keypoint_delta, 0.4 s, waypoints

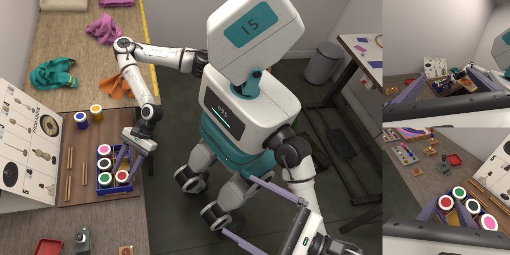R -157 947 486, -38 73 -56, -83 0 56, 57. L 184 618 249, -85 7 52, 45 -40 80, 128. Base. Camera 1042, 8 79 60, 99 -10 0

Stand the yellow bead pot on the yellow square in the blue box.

R481456561510501492489501506 L500500500 B500500500
